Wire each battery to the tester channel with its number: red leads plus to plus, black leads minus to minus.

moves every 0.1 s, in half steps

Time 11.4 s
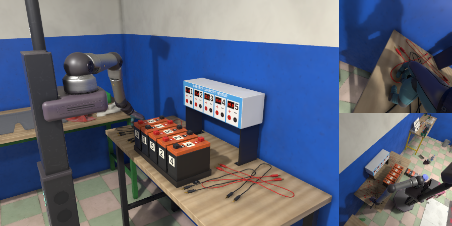C519 R443677691497600506593500537014t517527606i517567607m506543574r490540566l479539560e423554622

Rt500499501i500501501
hold
Ri500501501
Rt500502500i500498501
Rt500505500i500495500
hold
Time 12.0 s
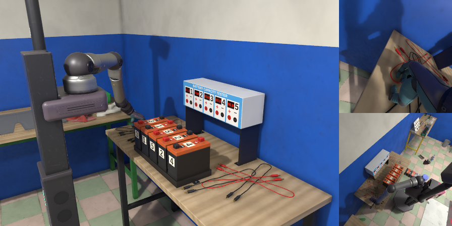C519 R443677691497600506593500537012t517528607i517566608m506543574r490540566l479539560e423554622

Ri500495500
Rt500502500i500495500
hold
R499500497t500502500i500495500
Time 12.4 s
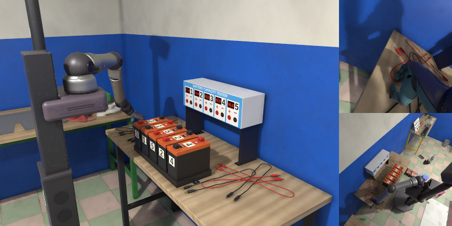C519 R443677691497600506593500537005t517532606i518560608m506543574r490540566l479539560e423554622

Rt500503500i500495500
Rt500503500
Rt500503500i500495500
Rt500503500i500496500
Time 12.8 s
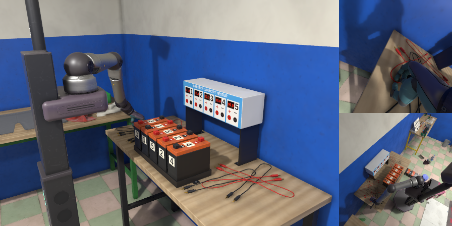C519 R443677691497600506593500537000t517535606i519555608m506543574r490540566l479539560e423554622

Rt500503500i500496500
Rt500503500i500496500
Rt500503500i500496499
Rt500504500i500496499
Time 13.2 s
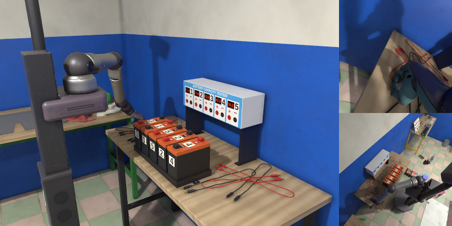C519 R443676691497600506593500537000t517538607i519552608m506543574r490540566l479539560e423554622

Rt500505500i501496499
Rt500501499i500499499
Rt501506496i501494496m500500498r500500498l500500499
R499500497t501510493i502490493m500500497r500500497l501500497
Rt502513493i503488493m500500497
Rm500500497r500500497l501501497
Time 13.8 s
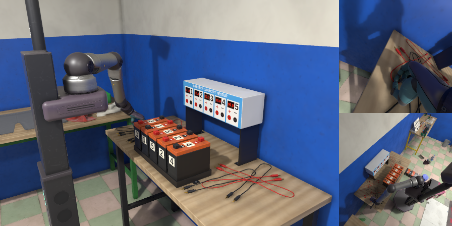C519 R443677691497600506593500537000t518538606i519551607m506544572r490540564l479539557e423554622

Rm500500497r500500497l501500498
Rm500500497l500500498
Ri503489492m500500497r500500497l500500498
Rm500500497l500500498
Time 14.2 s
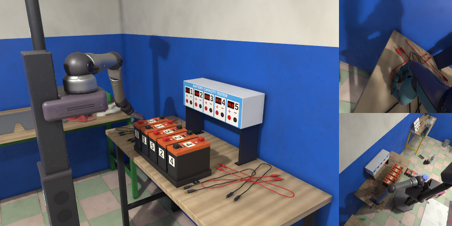C519 R443677691497600506593500537000t518539607i519551608m507544568r490540560l479540554e423554622

Rm500500497r500501497l500501498
Rm500500497l500501498
Rm500500497r500501498
R500496496m500501498l500501498
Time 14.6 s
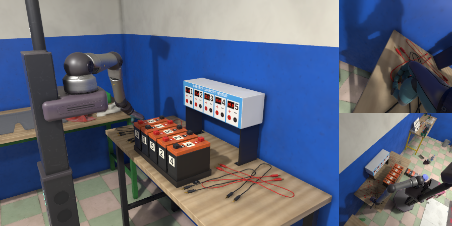C519 R443677691497600506593500537000t518539607i519551608m507544564r490541557l479541552e423554622

R500484496501502498500m500501498r499501499
R499466497l500501499
R499432497503502497500r499501499
R499400497509500495500r500502499
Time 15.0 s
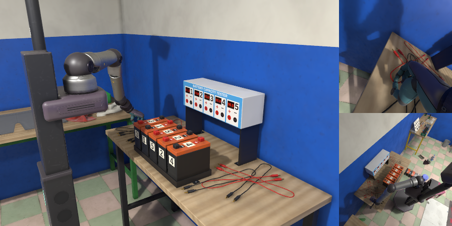C519 R443671691498600507593499536000t518539607i519551608m507545563r490542556l478542551e423550622

R500370496515500491500
R497350497520500489500
R498340495524500484500e455362483
R500336494527500481500e451368477
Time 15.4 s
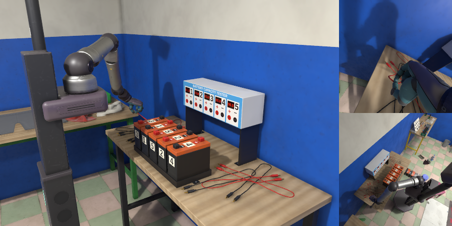C519 R443648691504598518593489536000t518539607i519551608m507545563r490543556l478542551e419530621

R508334491531500478500
R515334489531502478500
R528334486532500476500
R536334481530500476500
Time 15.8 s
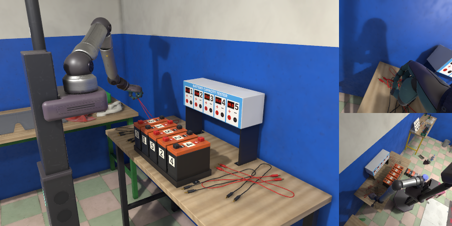C519 R446623691516593534591473532000t518539607i519551608m507545563r490543556l478542551e413510616

R544334477531500474500
R548334475529502473500
R550334473527502472500
R550334475524502473500
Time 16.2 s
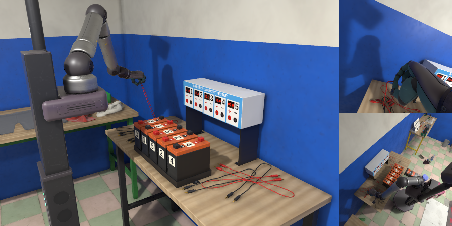C519 R454597688528583547586456526000t517539607i519551608m507545563r490543556l478542551e411495607

R546332478518502477500
R541332480514502482500e487420423
R534332486505500487500
R529334493502498490500
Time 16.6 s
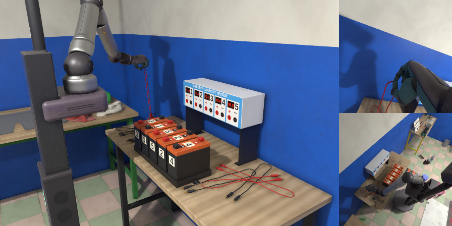C519 R461571686536577553581446523000t517539607i519551608m507545563r490543556l478542551e410482595

R532338501497494492500
R535352508495492491500
R527394507494492493500
R516438503
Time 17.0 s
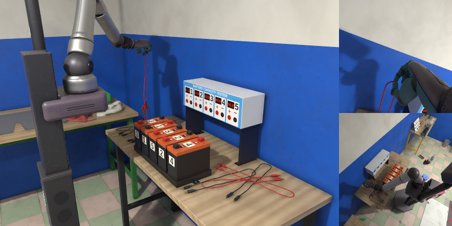C519 R465551687537577552579444526000t517539607i519551608m507545563r490543556l478542551e410473583

hold
hold
hold
hold
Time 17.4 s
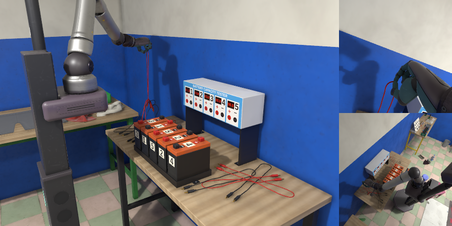C519 R466548687537577552578444528000t517539607i519551608m507545563r490543556l478542551e410472582

hold
hold
hold
hold
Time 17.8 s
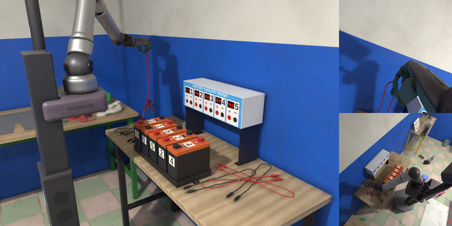C519 R466548687537577552578444528000t517539607i519551608m507545563r490543556l478542551e410472582

hold
hold
hold
hold
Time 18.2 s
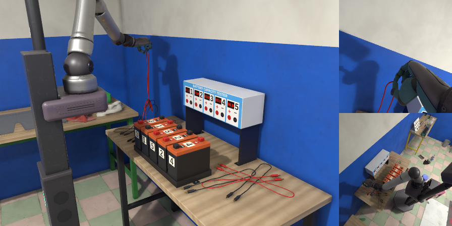C519 R466548687537577552578444528000t517539607i519551608m507545563r490543556l478542551e410472582

hold
hold
hold
hold
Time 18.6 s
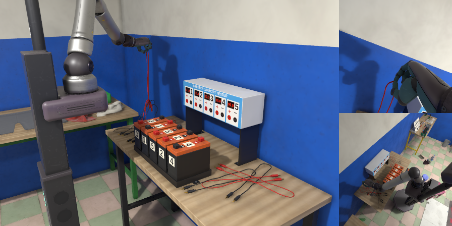C519 R466548687537577552578444528000t517539607i519551608m507545563r490543556l478542551e410472582

hold
hold
hold
hold
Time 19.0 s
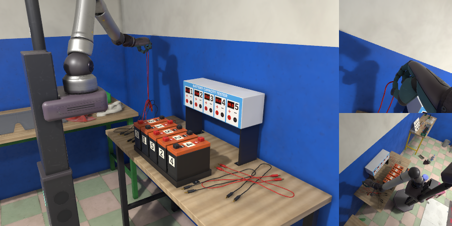C519 R466548687537577552578444528000t517539607i519551608m507545563r490543556l478542551e410472582

R507484494
R515468489
R529444484
R538426477
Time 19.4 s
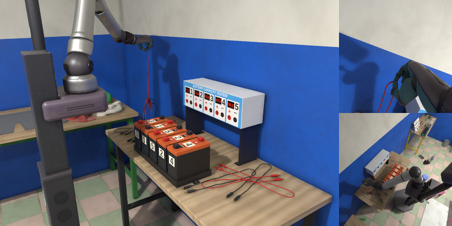C519 R469544686537577552578444528000t517539607i519551608m507545563r490543556l478542551e410471580

R543414475
R543412475
R538424477
R529442482
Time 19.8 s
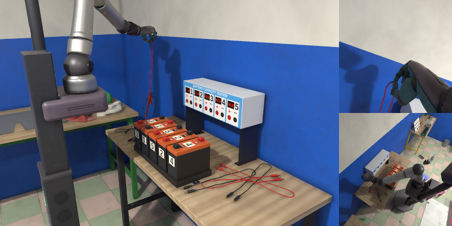C519 R475533684537577552578444528000t517539607i519551608m507545563r490543556l478542551e411467572

R518462488
hold
R502490494
hold
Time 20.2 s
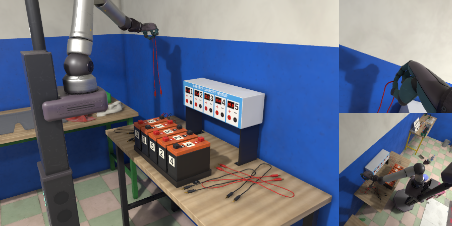C519 R477528683537577552578443528000t518539607i519551608m507545563r490543556l478542551e412467570

hold
hold
hold
hold
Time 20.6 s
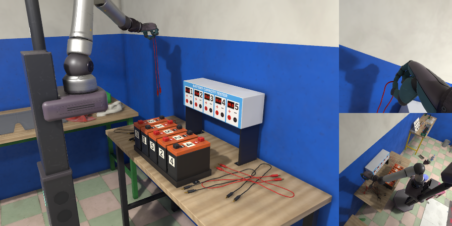C519 R477528682537577552578444528000t518539607i519551608m507545563r490543556l478542551e412467570

hold
hold
hold
hold
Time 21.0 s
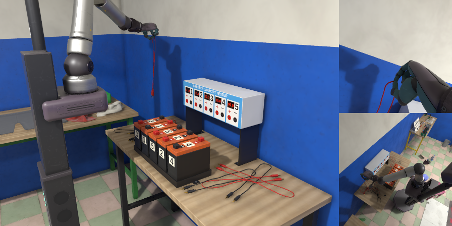C519 R477528682537577552578444528000t517539607i519551608m507545563r490543556l478542551e412467570

hold
hold
hold
hold
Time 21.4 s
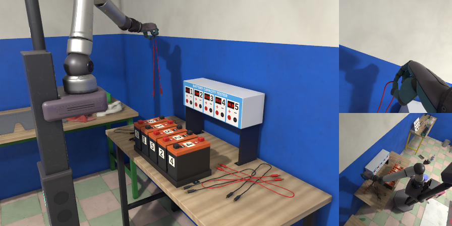C519 R477528683537577552578444528000t518539607i519551608m507545563r490543556l478542551e412467570

hold
hold
hold
hold
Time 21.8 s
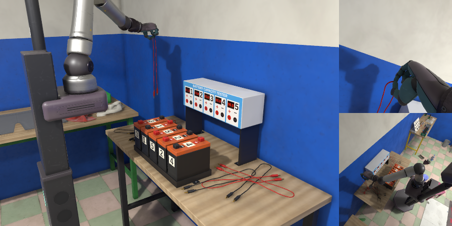C519 R477528683537577552578444528000t518539607i519551608m507545563r490543556l478542551e412467570

hold
hold
hold
hold
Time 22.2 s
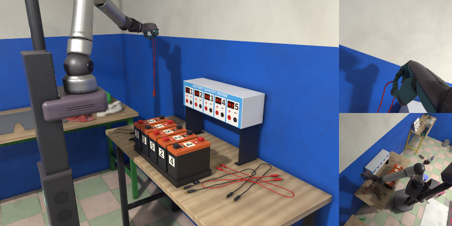C519 R477528683537577552578444528000t518539607i519551608m507545563r490543556l478542551e412467570

hold
hold
hold
hold
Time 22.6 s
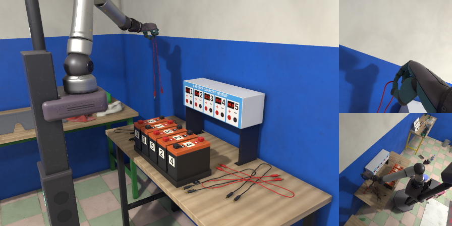C519 R477528683537577552578444528000t518539607i519551608m507545563r490543556l478542551e412467570

hold
hold
hold
hold
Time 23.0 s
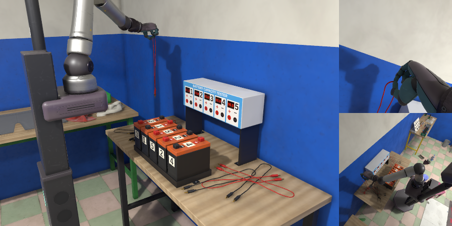C519 R477528683537577552578444528000t518539607i519551608m507545563r490543556l478542551e412467570

hold
hold
hold
hold
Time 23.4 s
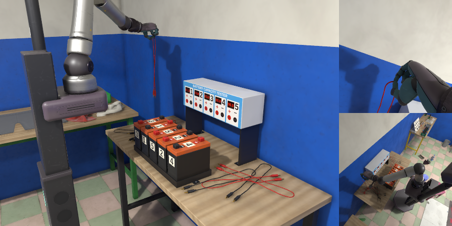C519 R477528683537577552578444528000t518539607i519551608m507545563r490543556l478542551e412467570

hold
hold
hold
hold
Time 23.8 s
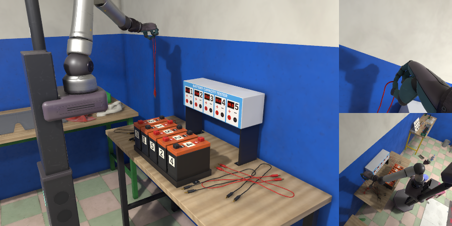C519 R477528683537577552578444528000t518539607i519551608m507545563r490543556l478542551e412467570

hold
hold
hold
hold
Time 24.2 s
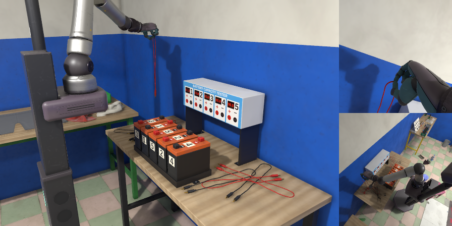C519 R477528683537577552578444528000t518539607i519551608m507545563r490543556l478542551e412467570

hold
hold
hold
R502498501491500507500
